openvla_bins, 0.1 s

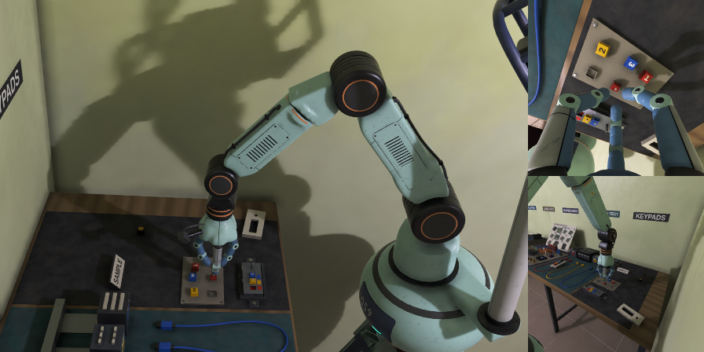R -116 208 1446, -11 83 55, -8 -56 83, 22, tips 0 -19 147, 17 9 146, -16 10 146. Base. Camera 1883, 11 -83 -55

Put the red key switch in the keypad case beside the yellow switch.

128 129 128 128 128 128 41 128 128 128 128 128 128 128 128 128 128 128 128
